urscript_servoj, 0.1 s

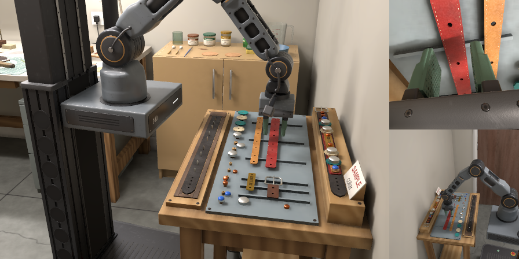R joints -2 41 101 0 38 -95, 527 16 42, 0 0 -100, -99 -11 0, 38. Torso joints 526. Base. Camera 654 -1089 528, -29 87 -41, 95 32 -1
servoj([-0.0346, 0.7163, 1.7649, 0.0009, 0.6624, -1.6497])
rq_move(152)
set_torso([0.526])
set_base([0.000, 0.000, 0.0000])

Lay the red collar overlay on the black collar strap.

servoj([-0.0357, 0.7161, 1.7645, -0.0001, 0.6644, -1.6392])
set_base([0.000, 0.000, 0.0001])
